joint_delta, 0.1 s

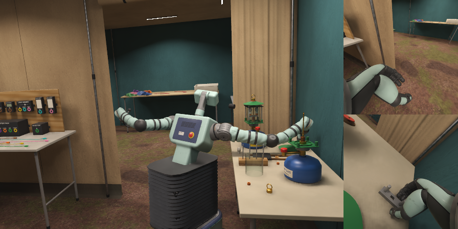R joints 61 73 11 53 116 -108 -10, 637 -559 13, -4 8 -100, 89 46 0, 28, tips 13 19 105, 17 59 105, 3 59 105. L joints -66 13 88 95 151 -82 45, -3 620 143, 64 -19 -74, -8 -98 19, 30, tips 13 -18 104, 18 -61 105, 3 -60 105. Torso joints 18. Base. Camera -1318 -1248 638, 69 70 -18, 70 -71 -7

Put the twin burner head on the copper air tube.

R500500499499500500500488t500508500i501496500m500495500 L500500500500500500500501t500500500i500500500m500499500 B500500500
